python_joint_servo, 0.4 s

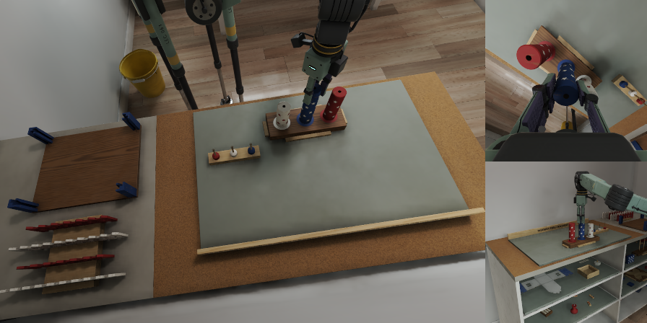R joints -68 105 74 108 71 100 121, 664 85 166, 0 0 -100, 25 -97 0, 36. Torso joints 618. Base. Camera 935 -266 682, -37 15 -92, 54 84 -8
arm.servo_j([-1.182, 1.831, 1.293, 1.887, 1.232, 1.746, 2.120])
arm.gripper.move(0.036)
torso.move(0.618)
base.move(0.000, 0.000, 0.000)

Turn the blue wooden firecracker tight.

arm.servo_j([-1.180, 1.823, 1.291, 1.890, 1.239, 1.749, 2.408])
arm.gripper.move(0.027)
